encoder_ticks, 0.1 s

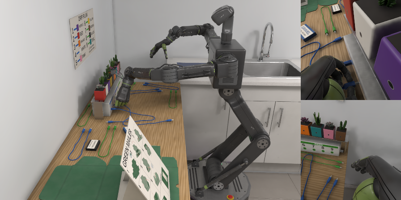R joints -3 99 15 127 -97 55 -111, 430 -299 198, 11 41 -90, 96 -27 0, 96, tips 15 -12 123, 21 106 124, 4 106 125, -13 107 122, -28 104 102. L joints 86 14 -99 54 60 -84 147, 676 173 20, 41 -18 -90, 2 -98 20, 1, tips 16 -35 106, 19 -57 108, 7 -45 63, -10 -43 56, -22 -42 51. Torso joints 432. Base. Camera 376 1712 764, 5 -91 -41, -100 -6 -1
2014,3179,2217,3494,949,2670,789,96,15,-12,123,21,106,124,4,106,125,-13,107,122,-28,104,102,3025,2206,917,2665,2725,1093,3720,1,16,-35,106,19,-57,108,7,-45,63,-10,-43,56,-22,-42,51,432,0,0,2048

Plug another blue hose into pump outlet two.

2014,3179,2217,3493,949,2670,788,96,15,-12,123,21,106,124,4,106,125,-13,107,122,-28,104,102,3025,2203,918,2660,2726,1095,3718,0,19,-45,100,21,-45,102,7,-45,63,-10,-43,56,-22,-42,51,432,0,0,2048
